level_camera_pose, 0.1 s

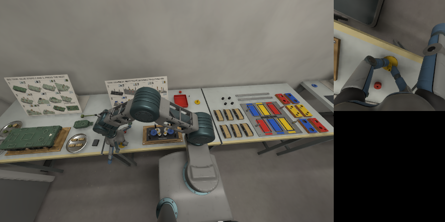R -304 733 252, 0 100 0, -96 0 30, 10, tips 0 -14 158, 124 0 138, 0 15 158, -125 0 138. Base. Camera 756, 0 82 58, 100 0 0
R424683313500600500404500530010t500500500i500500500m500500500r500500500 B500500500

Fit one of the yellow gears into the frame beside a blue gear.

R424684313500600500404500530000t500505497i496500504m500491495r507500506
